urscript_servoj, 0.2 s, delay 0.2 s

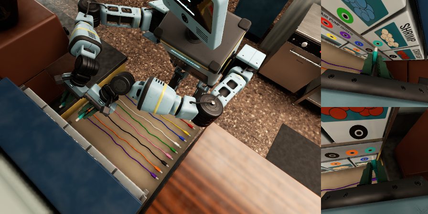R joints 139 43 -103 97 -120 75 -124, 674 -281 197, 67 -22 -71, -5 -97 25, 14. L joints 131 1 -85 70 -120 59 -81, 670 -134 268, 72 -40 -57, 5 -79 61, 14. Torso joints 373. Base. Camera 734 234 899, -39 -23 -89, -61 79 7
servoj([2.4199, 0.7542, -1.7987, 1.6862, -2.0889, 1.3028, -2.1684]) # right
rq_move(223) # right
servoj([2.2908, 0.0105, -1.4754, 1.2300, -2.0987, 1.0370, -1.4212]) # left
rq_move(223) # left
set_torso([0.373])
set_base([0.000, 0.000, 0.0000])

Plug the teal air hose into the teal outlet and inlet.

servoj([2.4072, 0.7529, -1.7993, 1.6675, -2.0930, 1.2756, -2.1907]) # right
rq_move(255) # right
servoj([2.2671, -0.0175, -1.4743, 1.1619, -2.0943, 0.9719, -1.4793]) # left
rq_move(255) # left
set_base([0.000, 0.000, 0.0001])
